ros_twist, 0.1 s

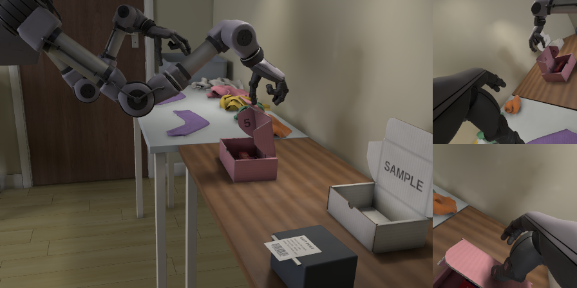R 669 -335 214, 3 17 -98, 99 -11 1, 51, tips 15 14 125, 23 80 125, 5 79 125, -11 40 66, -27 37 59. L 537 142 274, 30 -27 -91, -68 61 -41, 96, tips 15 12 123, 26 -105 124, 5 -107 125, -11 -40 66, -27 -37 59. Base. Camera 48 -1451 508, 37 87 -32, 92 -38 3

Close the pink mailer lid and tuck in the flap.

right_twist: {linear: {x: -0.018, y: 0.005, z: -0.047}, angular: {x: 0.04, y: 0.17, z: -0.01}}
right_gripper: {position: 0.033}
right_thumb: {thumb_x: 0.000, thumb_y: 0.024, thumb_z: 0.000}
right_index: {index_x: -0.003, index_y: -0.034, index_z: 0.000}
right_middle: {middle_x: 0.000, middle_y: -0.034, middle_z: 0.000}
right_ring: {ring_x: 0.000, ring_y: 0.000, ring_z: 0.000}
right_little: {little_x: 0.000, little_y: 0.000, little_z: 0.000}
left_twist: {linear: {x: 0.000, y: 0.000, z: 0.000}, angular: {x: 0.00, y: 0.00, z: 0.00}}
left_gripper: {position: 0.096}
left_thumb: {thumb_x: 0.000, thumb_y: 0.000, thumb_z: 0.000}
left_index: {index_x: 0.000, index_y: 0.000, index_z: 0.000}
left_middle: {middle_x: 0.000, middle_y: 0.000, middle_z: 0.000}
left_ring: {ring_x: 0.000, ring_y: 0.000, ring_z: 0.000}
left_little: {little_x: 0.000, little_y: 0.000, little_z: 0.000}
cmd_vel: {linear: {x: 0.000, y: 0.000}, angular: {z: 0.00}}
